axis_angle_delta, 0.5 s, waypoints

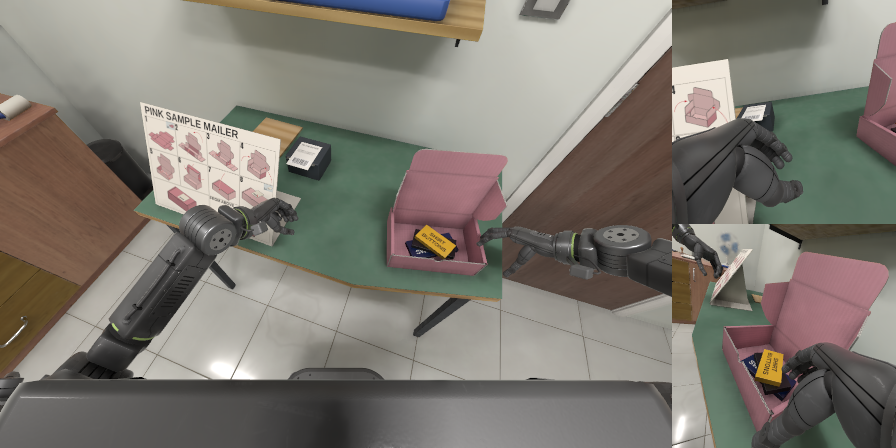R 396 -369 894, -10 42 -90, 86 49 13, 72, tips 13 -4 105, 18 80 105, 3 80 105, -11 80 102, -23 82 89. L 462 104 928, 2 -55 -83, -99 8 -8, 23, tips 13 -21 105, 17 -57 106, 3 -58 105, -10 -58 102, -23 -60 92. Base. Head 0 56. Camera 123 -2 1438, 56 0 -83, 0 -100 0

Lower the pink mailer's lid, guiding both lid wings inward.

right position: 0.1 -2.7 0.5; rotation: 0.76 0.22 -0.61 9.5; gripper: 3.4; thumb: 0.0 1.7 0.0; index: 0.0 -2.2 0.0; middle: 0.0 -2.2 0.0; ring: 0.0 -2.2 0.0; little: 0.0 -2.0 0.3
left position: 2.2 -4.7 0.5; rotation: -0.91 0.12 -0.39 6.2; thumb: 0.0 0.0 0.0; index: 0.0 0.0 0.0; middle: 0.0 0.0 0.0; ring: 0.0 0.0 0.0; little: 0.0 0.0 0.0
